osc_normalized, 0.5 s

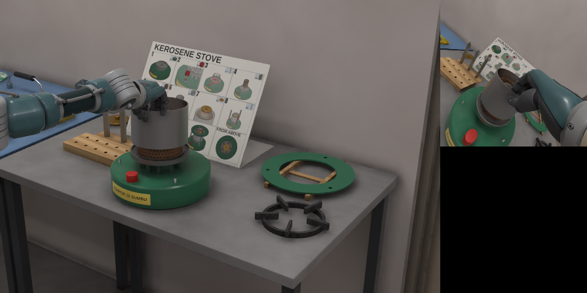R 431 -452 226, 42 17 -89, 85 27 45, 0, tips 16 41 123, 22 55 125, 4 54 125, -12 59 121, -28 53 109. Base. Camera -745 -1508 840, 75 53 -40, 58 -81 1

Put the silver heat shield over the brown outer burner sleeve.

[0.004, 0.001, -0.030, 0.001, 0.006, 0.001, 1.00, 0.000, 0.000, 0.000, 0.000, 0.000, 0.000, 0.000, 0.000, 0.000, 0.000, 0.000, 0.000, 0.000, 0.000, 0.000, 0.000, 0.000, 0.000]
